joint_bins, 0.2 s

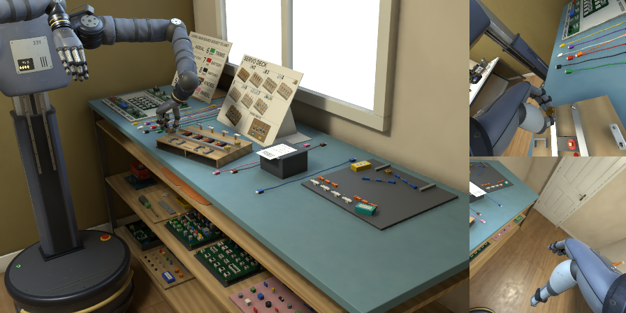R joints 113 8 -86 108 78 -96 99, 436 73 1168, 0 0 -100, 100 0 0, 96, tips 15 -12 123, 21 106 124, 4 106 125, -13 107 122, -28 104 102. L joints 53 83 -80 102 -70 87 49, 298 416 862, 1 -1 -100, 81 58 1, 13, tips 15 -33 124, 24 -60 125, 6 -61 125, -10 -41 57, -22 -40 52. Torso joints 727. Base. Camera 2042 -324 1544, -79 46 -40, 52 85 -5

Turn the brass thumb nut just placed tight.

128 128 128 127 128 128 127 255 128 128 128 128 128 128 128 128 128 128 128 128 128 128 128 151 115 106 139 95 156 85 2 128 128 128 128 128 128 128 128 128 128 128 128 128 127 127 127 128 128 128
